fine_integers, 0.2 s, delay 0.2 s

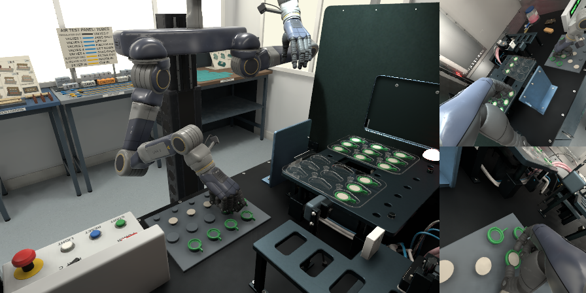R 453 -180 814, 0 0 -100, 91 41 0, 17, tips 17 25 107, 17 69 108, 6 44 74, -10 40 66, -21 39 59. L 310 211 1175, 0 0 -100, -89 47 0, 96, tips 15 12 123, 21 -106 124, 4 -106 125, -13 -107 122, -28 -104 102. Base. Camera 937 -563 1323, -72 54 -44, 60 80 0
45321,-18010,81362,17078,26339,39,1661,1685,2470,10661,1702,6882,10751,646,4379,7426,-991,4012,6573,-2111,3947,5915,31032,21138,117489,-16237,26875,60,9600,1501,1199,12308,2110,-10567,12423,399,-10620,12530,-1254,-10690,12154,-2815,-10437,10222,0,0,0

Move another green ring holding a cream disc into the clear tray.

45356,-17975,82183,17081,26350,35,194,1679,2882,10471,1812,6274,10575,646,4379,7126,-991,4012,6323,-2111,3947,5715,31048,21126,117485,-16238,26878,55,9600,1501,1199,12308,2111,-10567,12423,399,-10620,12530,-1256,-10690,12154,-2816,-10436,10222,-13,-25,-1
